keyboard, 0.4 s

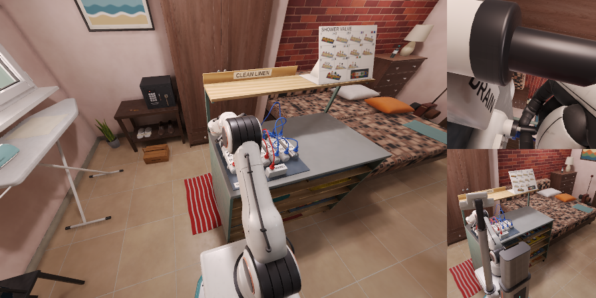R 194 596 812, 89 46 -3, 9 -10 99, 0, tips 16 53 151, 26 79 155, 9 64 89, -14 61 79, -32 59 72. Base. Head -15 43. Camera 1541, 0 68 73, 100 0 0

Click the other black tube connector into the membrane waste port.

> r6 w2 thumb -13 -28 15 index -6 26 18
